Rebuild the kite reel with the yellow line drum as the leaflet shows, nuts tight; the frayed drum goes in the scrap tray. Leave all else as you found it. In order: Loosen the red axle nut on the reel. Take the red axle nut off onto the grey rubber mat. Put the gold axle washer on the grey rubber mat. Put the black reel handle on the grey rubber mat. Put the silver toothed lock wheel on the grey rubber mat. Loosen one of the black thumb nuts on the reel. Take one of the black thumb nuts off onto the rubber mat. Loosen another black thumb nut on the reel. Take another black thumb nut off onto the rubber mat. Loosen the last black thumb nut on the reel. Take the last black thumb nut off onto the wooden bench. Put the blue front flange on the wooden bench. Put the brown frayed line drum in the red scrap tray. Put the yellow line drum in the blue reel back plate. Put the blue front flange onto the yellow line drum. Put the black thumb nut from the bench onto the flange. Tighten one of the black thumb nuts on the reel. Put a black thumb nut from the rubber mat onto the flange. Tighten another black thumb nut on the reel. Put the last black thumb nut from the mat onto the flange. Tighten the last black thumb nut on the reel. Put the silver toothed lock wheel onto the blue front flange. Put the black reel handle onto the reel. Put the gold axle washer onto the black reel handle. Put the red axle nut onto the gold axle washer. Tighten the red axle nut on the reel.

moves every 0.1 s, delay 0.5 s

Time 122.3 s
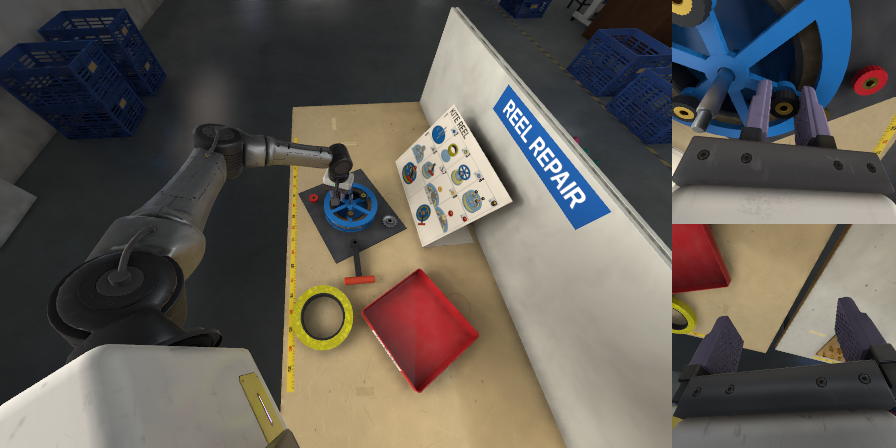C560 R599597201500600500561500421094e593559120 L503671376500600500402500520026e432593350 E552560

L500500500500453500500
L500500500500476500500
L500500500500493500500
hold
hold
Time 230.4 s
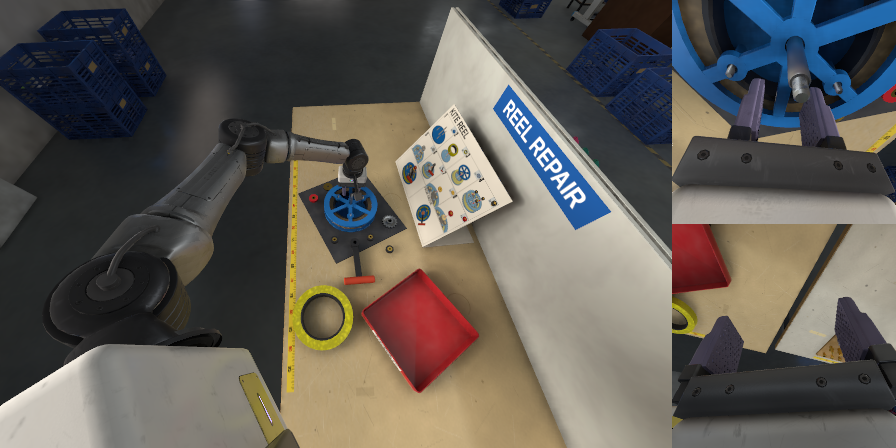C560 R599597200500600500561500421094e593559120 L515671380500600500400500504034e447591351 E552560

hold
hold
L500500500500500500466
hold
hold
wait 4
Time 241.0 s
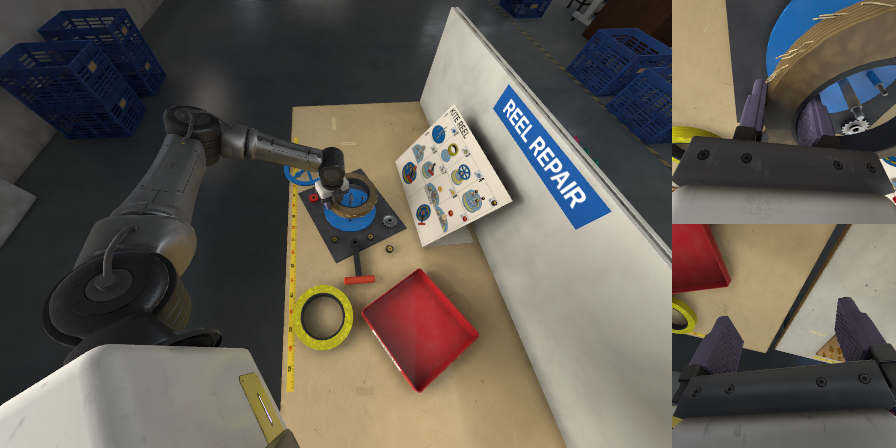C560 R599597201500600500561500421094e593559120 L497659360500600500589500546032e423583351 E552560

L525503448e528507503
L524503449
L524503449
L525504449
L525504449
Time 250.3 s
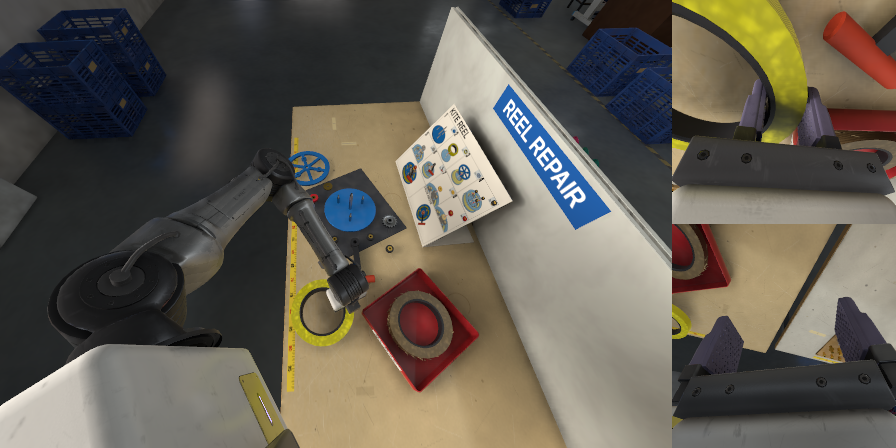C560 R599597200500600500561500421094e593559120 L508671283501600500590499543032e459606344 E552560

L515482552500519500500
L515484553500520500500
L515486553500520500500
L515488553500520500500
L515489553501520500500e504489501
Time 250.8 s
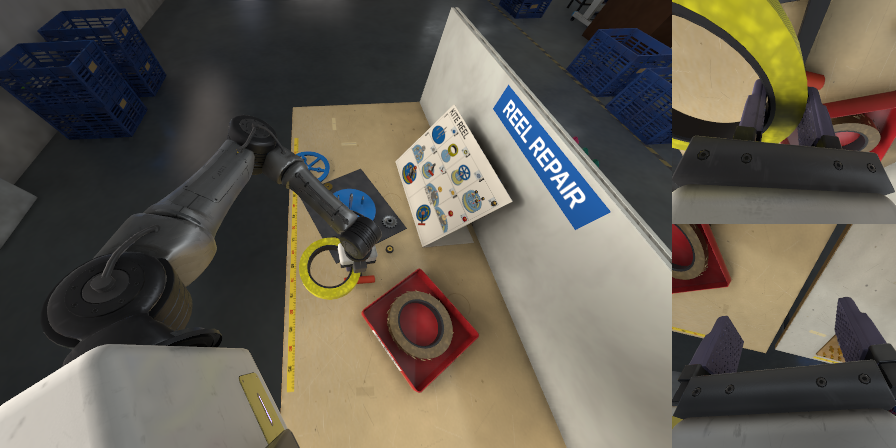C560 R599597201500600500561500421094e593559120 L516658310500600500600500508032e450586352 E552560

L515490554501520501500e507488501
L516492553501520500500
L513500546500518500500
L510510536500514500500
L506522520501508501500
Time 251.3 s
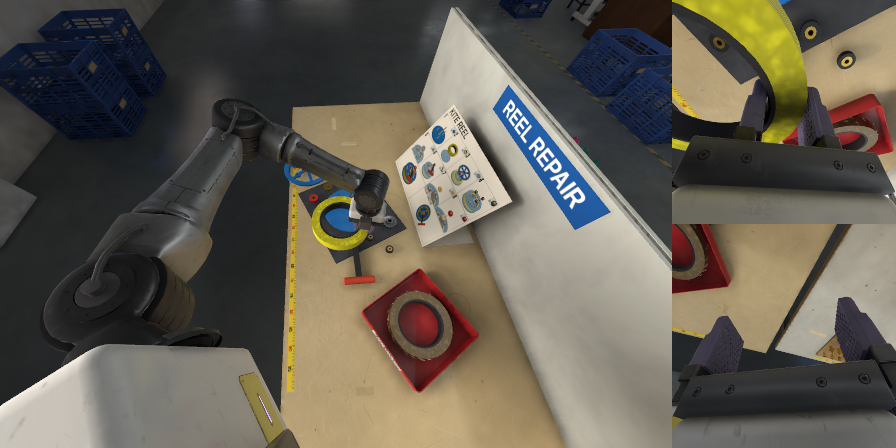C560 R599597201500600500561500421094e593559120 L524651338500600500596500472032e447579353 E552560

L502529506
L500530499
L499525499
L500514500
hold
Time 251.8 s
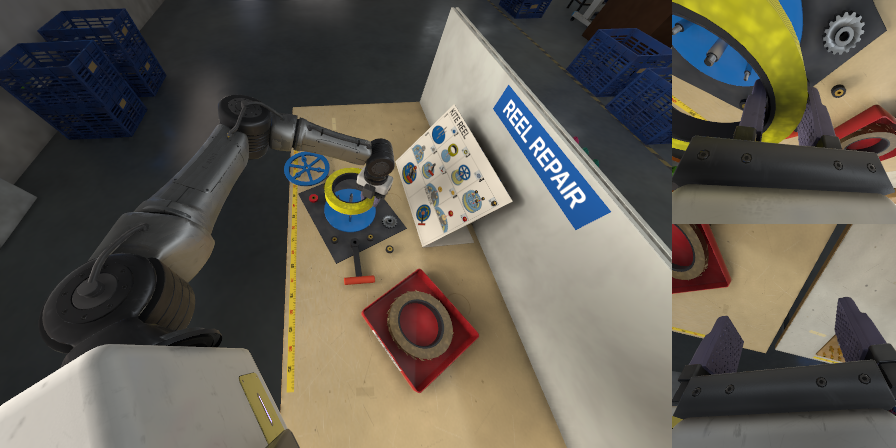C560 R599597201500600500561500421094e593559120 L530653359500600499585499447032e453580352 E552560

L500500500
hold
hold
L500502500
L500504500
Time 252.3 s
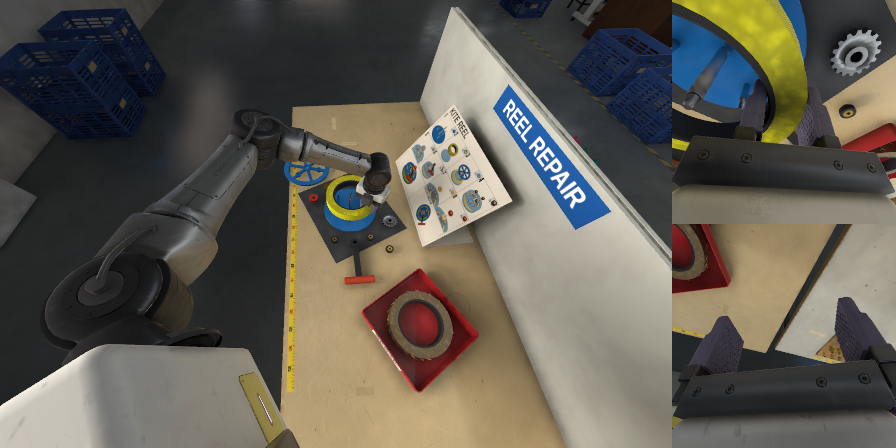C560 R599597201500600500561500421094e593559120 L530664359500600500585500447032e455585351 E552560

L500505500
L500505500
L499505500
L499506500
L500506500
L500505500
L500504500
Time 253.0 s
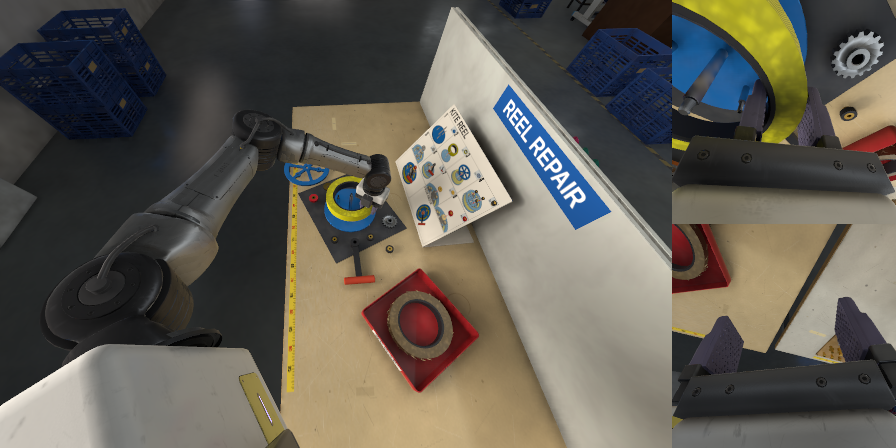C560 R599597201500600500561500421094e593559120 L530666359500600500585500447032e456586351 E552560

L500505501
L500506500e503501499
L500506500e502501499
L500505500e502501499
L500505500e502502499
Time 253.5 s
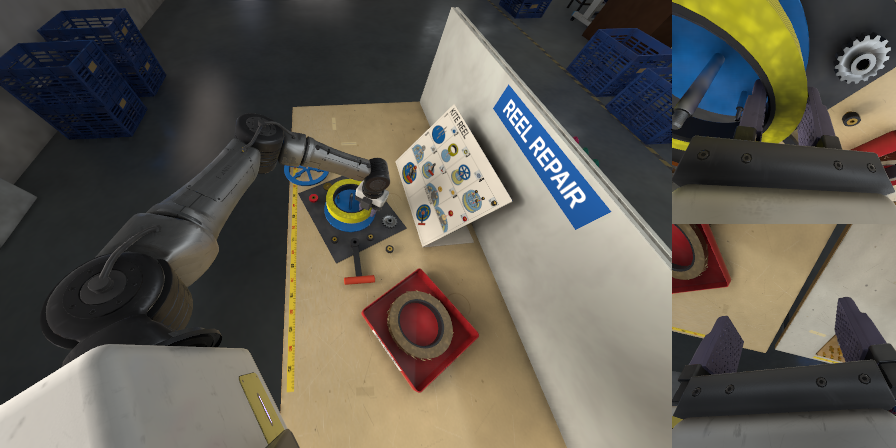C560 R599597200500600500561500421094e593559120 L530669359500600500585500447032e456588350 E552560

L500505500e502502499
L500505501e501503499
L500505501e502503499
L500505500e502503499
L501505500e503501499
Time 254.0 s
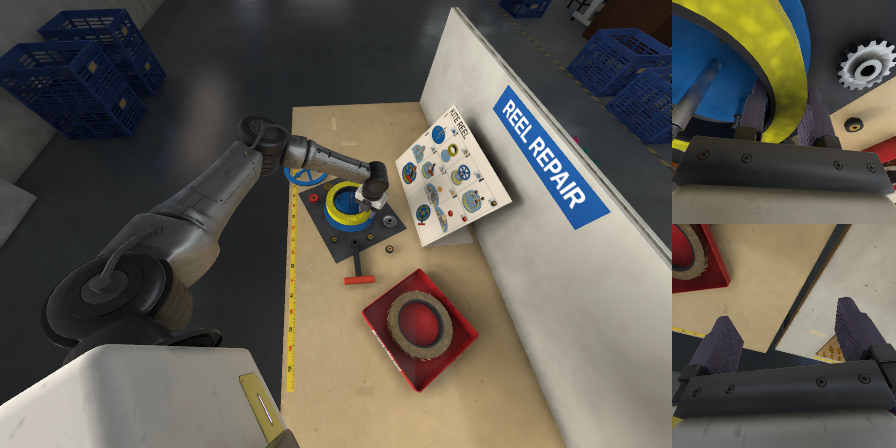C560 R599597201500600500561500421094e593559120 L529672359500600500585500447032e457589350 E552560

L500505500
L500505500
L499506501
L500506501
L500505500
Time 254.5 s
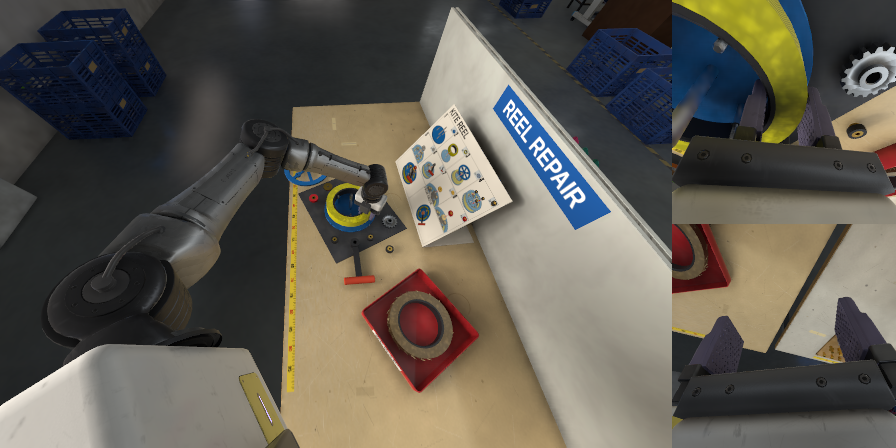C560 R599597201500600500561500421094e593559120 L529675359500600500585500447032e458590349 E552560

L500503500
L500501500
hold
hold
L500500500500500500510
